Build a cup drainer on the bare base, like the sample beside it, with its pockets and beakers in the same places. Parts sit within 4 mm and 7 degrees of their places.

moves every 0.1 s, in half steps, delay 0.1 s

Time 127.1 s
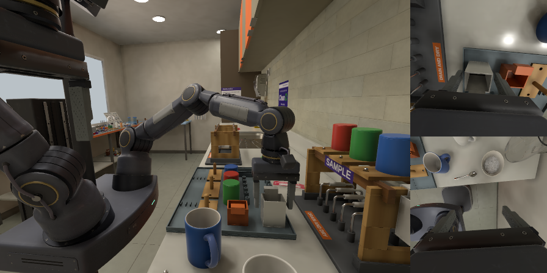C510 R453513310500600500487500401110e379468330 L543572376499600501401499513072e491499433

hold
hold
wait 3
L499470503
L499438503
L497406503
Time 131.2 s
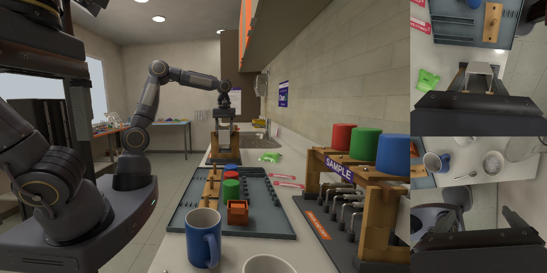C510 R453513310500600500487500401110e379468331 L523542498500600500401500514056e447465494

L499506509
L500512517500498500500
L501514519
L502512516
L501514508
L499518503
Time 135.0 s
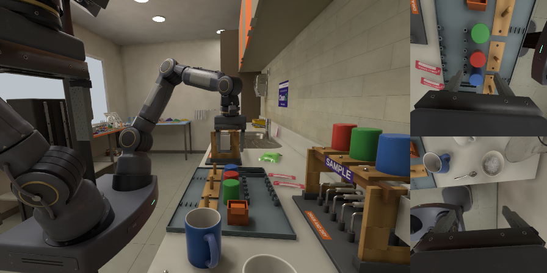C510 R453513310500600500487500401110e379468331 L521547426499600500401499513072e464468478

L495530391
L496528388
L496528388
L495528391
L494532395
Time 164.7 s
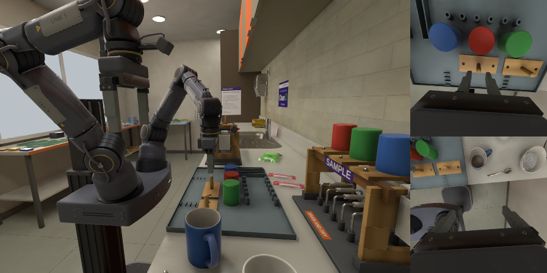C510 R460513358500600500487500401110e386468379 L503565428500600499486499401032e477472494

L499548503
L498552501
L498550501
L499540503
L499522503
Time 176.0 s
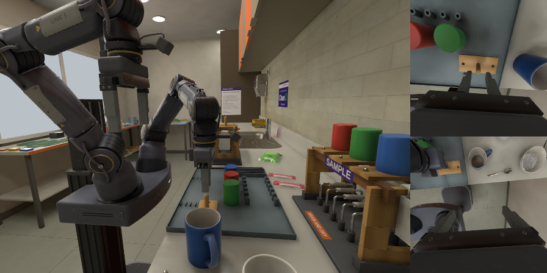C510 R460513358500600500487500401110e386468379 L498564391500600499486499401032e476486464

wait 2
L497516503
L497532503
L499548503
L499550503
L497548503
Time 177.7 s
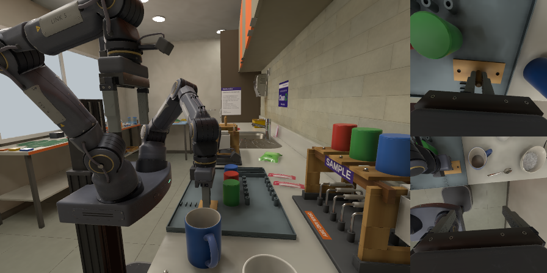C510 R460513358500600500487500401110e386468379 L498579391500600500487500401013e478490461

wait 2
L498468501
L499436503
L498404505
L502392516500506500500
L508404548500520500500
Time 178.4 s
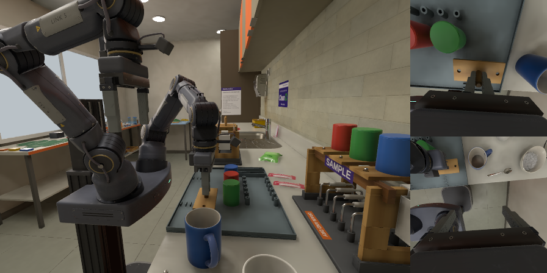C510 R460513358500600500487500401110e386468379 L498565391500600499486499401013e476486463

L516430582500532500500
L521448605500538500500
L521458612500538500500e510458599
L520464614502538499500e506464600
L521466616502538499500
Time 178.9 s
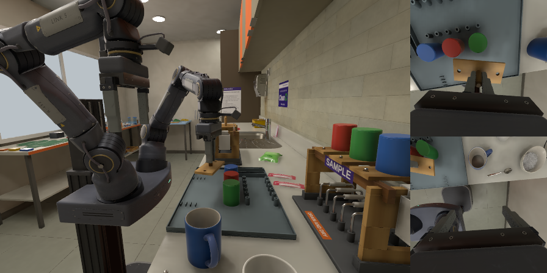C510 R460513358500600500487500401110e386468379 L503549414500600499458499409013e476474483

L521468616502538499500
L521468612501538502500
L521466612501538502500
L521466616500538500500
L521466616502538499500
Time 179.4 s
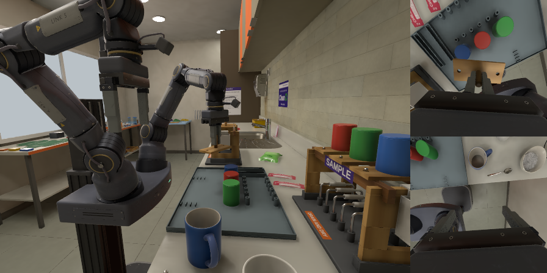C510 R460513358500600500487500401110e386468379 L510540446500600499427499431013e472466513

L519468613502538499500
L521468612500538500500
L521468612500538500500
L519468613502538499500
L519468613502538499500
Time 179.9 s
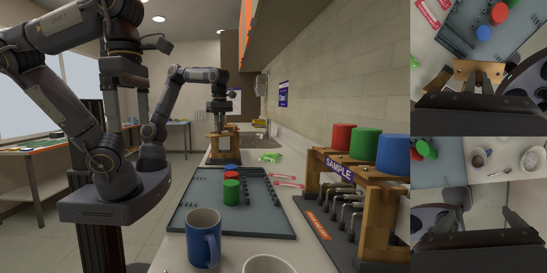C510 R460513358500600500487500401110e386468379 L516532475500600499409499459013e461464530

L522470614500538500500
L522474614500538500500
L523478617502538499500
L522480616502538499500
L521482616500540500500
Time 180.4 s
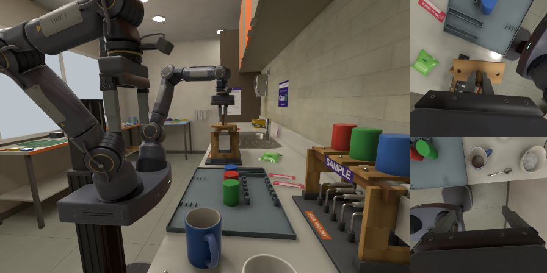C510 R460513358500600500487500401110e386468379 L522526504499600500400499492013e452463538

L520488608500536500500
L514510582502528499500
L508530548502518499500
L501526521
hold
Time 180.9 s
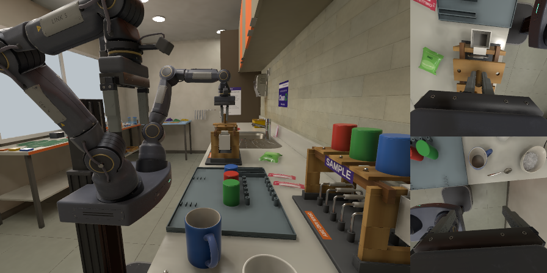C510 R460513358500600500487500401110e386468379 L526529523499600500401499514013e450463540

L498500501
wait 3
L499498498
L499498496
hold
hold
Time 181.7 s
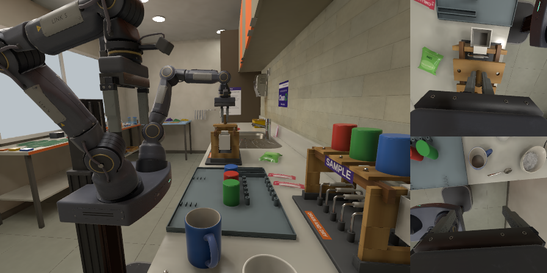C510 R460513358500600500487500401110e386468379 L526529522499600500401499513013e451463540

hold
L498504501
L498508501
L499516503
L498520501
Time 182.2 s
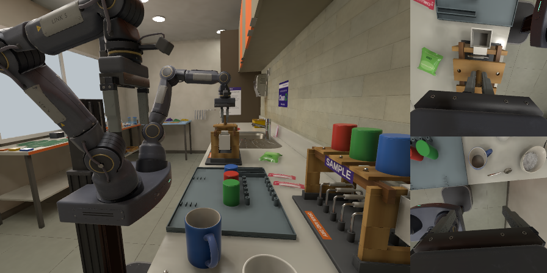C510 R460513358500600500487500401110e386468379 L526530522499600500401499513013e451463540

L498516501
hold
hold
hold
L496504501
L496508501500500500514
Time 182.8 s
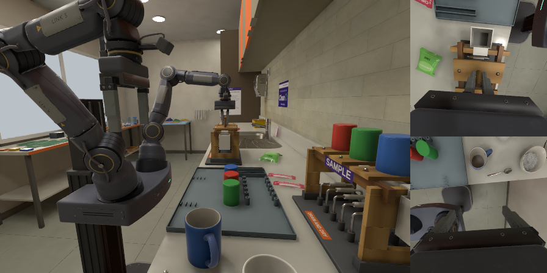C510 R460513358500600500487500401110e386468379 L526533522499600500401499513013e451464540

L498508501
hold
hold
hold
hold
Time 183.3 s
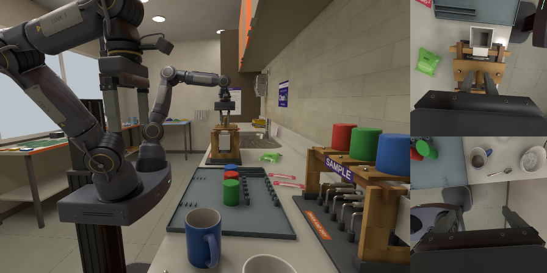C510 R460513358500600500487500401110e386468379 L526534522499600500401499513027e451464540

hold
hold
L498472501
L498442501
L497414499
L496408491500500500540
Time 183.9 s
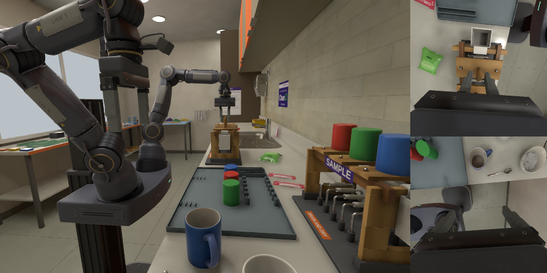C510 R460513358500600500487500401110e386468379 L526524522499600500401499513027e450463540

L496446456500500500540
L495500420500500500540
L495534401500500500540
L494542400500500500540
L492544400500500500540
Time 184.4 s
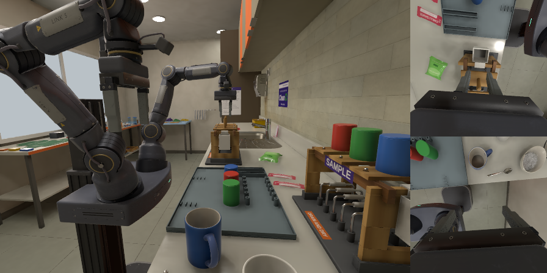C510 R460513358500600500487500401110e386468379 L525523504499600500401499513051e455463537

L493544398
L495542401e548512480
L495544401
L494544400
L494542400
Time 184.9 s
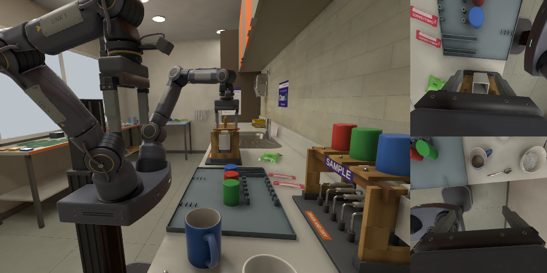C510 R460513358500600500487500401110e386468379 L524535477499600501401499513076e467466530

L495542401
L495544401
L495544403
L493544402
L494542400
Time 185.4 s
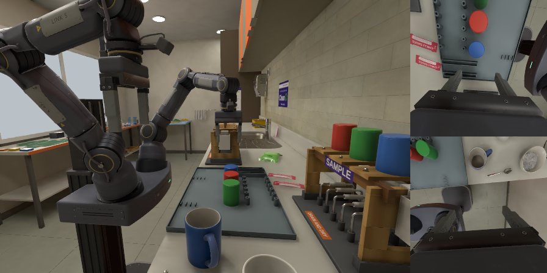C510 R460513358500600500487500401110e386468379 L523546451499600501401499513076e480472515

L495542401
L494542404
L494544410
L496548433
L497548458
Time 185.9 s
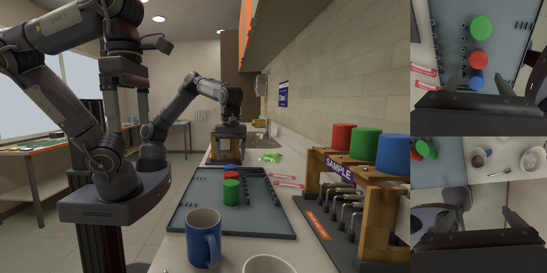C510 R460513358500600500487500401110e386468379 L521557429499600501401499513076e487478499

L499530485
hold
hold
hold
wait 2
L497498503
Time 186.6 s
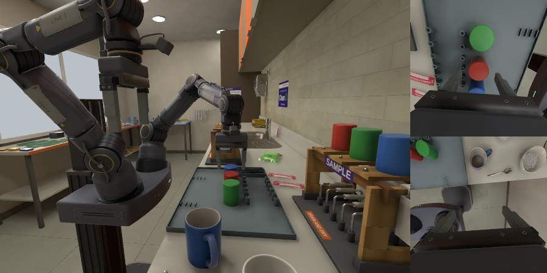C510 R460513358500600500487500401110e386468379 L521562425499600500401499513076e489482493

L498498505
hold
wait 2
L498516501
L498534501
L499550503
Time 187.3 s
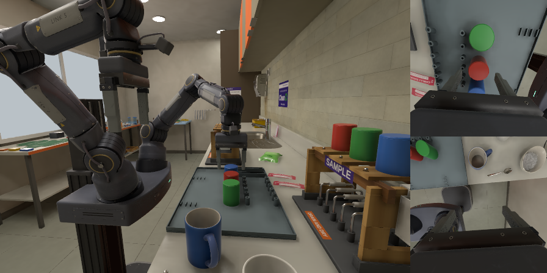C510 R460513358500600500487500401110e386468379 L521564425499600500401499514076e490483493

L499554503
L499552503
L498542501
L498524501
hold
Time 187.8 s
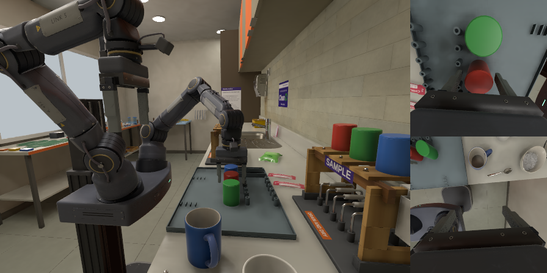C510 R460513358500600500487500401110e386468379 L521577425499600500401499513076e493487491

hold
L499498503500500500476
hold
hold
hold
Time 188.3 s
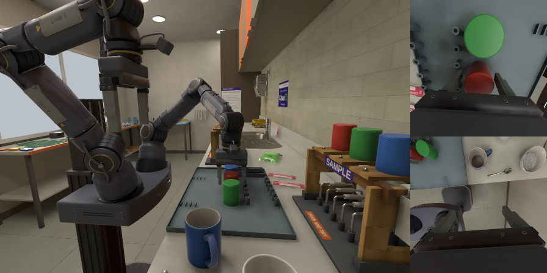C510 R460513358500600500487500401110e386468379 L521578425499600500401499513060e493487491

hold
hold
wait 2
L497468503
L497434503
L499402503
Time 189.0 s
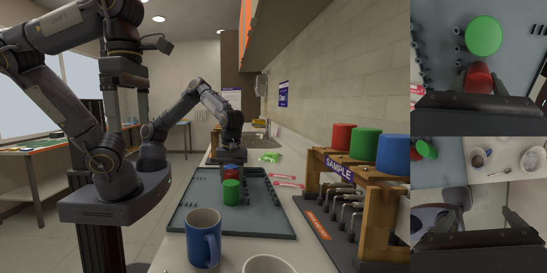C510 R460513358500600500487500401110e386468379 L521571426499600500401499513056e491484492

L500390511e478472526
L502394540
L504412573
L505424597
L502436602
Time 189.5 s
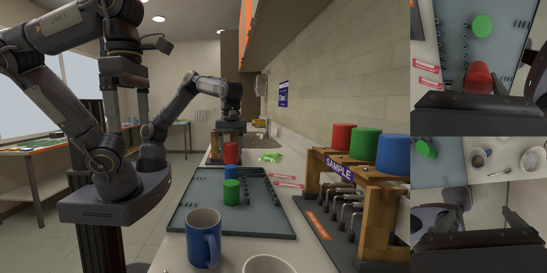C510 R460513358500600500487500401110e386468379 L522549435500600500401500513056e486477501

L503442604
L504444607500500500500
L506446607
L506444607
L506444607
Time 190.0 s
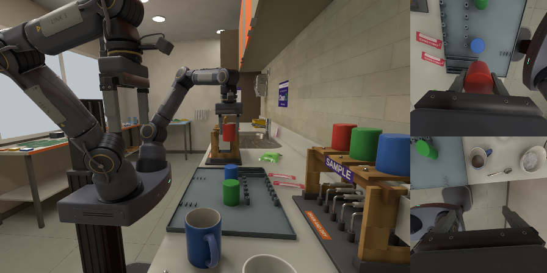C510 R460513358500600500487500401110e386468379 L524533465500600500401500513056e472468523

L504444606
L504444607
L505444609
L505448609
L506452611
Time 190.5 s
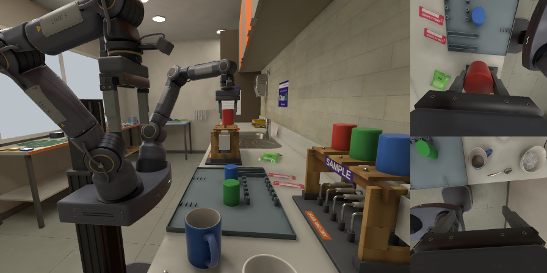C510 R460513358500600500487500401110e386468379 L527519493500600500401500514056e460465534

L507460613
L505466616
L505478616
L506486617
L506492617
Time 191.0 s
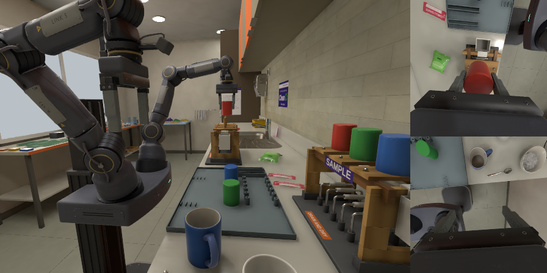C510 R460513358500600500487500401110e386468379 L529511522499600500401500513056e454464539

L505494620
L504494618
L507494619
L506494617
L505498614
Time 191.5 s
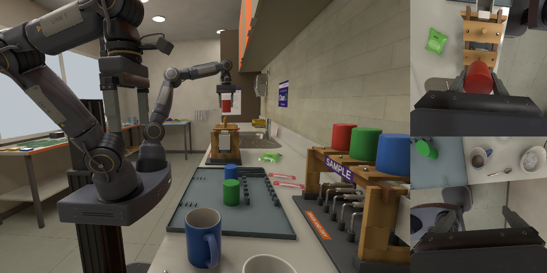C510 R460513358500600500487500401110e386468379 L531510553499600500401499514056e455466543

L504514590
L503528559
L499522526
L497508510
hold
